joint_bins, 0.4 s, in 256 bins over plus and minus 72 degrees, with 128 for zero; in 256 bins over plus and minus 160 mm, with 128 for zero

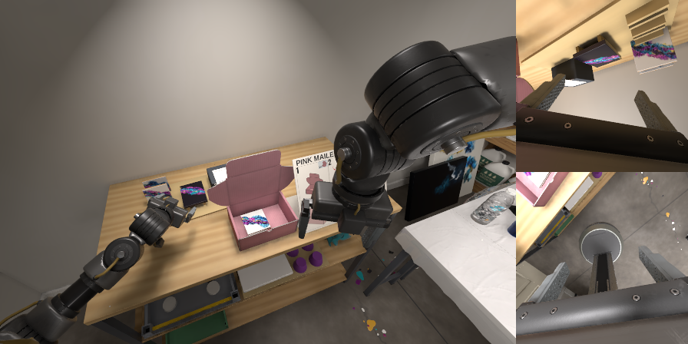R joints 119 16 -95 130 -73 22 -154, 374 -97 382, 0 0 -100, 0 -100 0, 110. L joints 5 37 -21 114 4 -61 18, 567 371 151, 81 16 -57, 7 93 36, 110. Torso joints 891. Base. Camera 132 13 753, 73 11 -68, 16 -99 0

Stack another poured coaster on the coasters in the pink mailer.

128 128 128 128 128 128 128 255 138 114 139 93 148 148 142 255 128 128 128 128
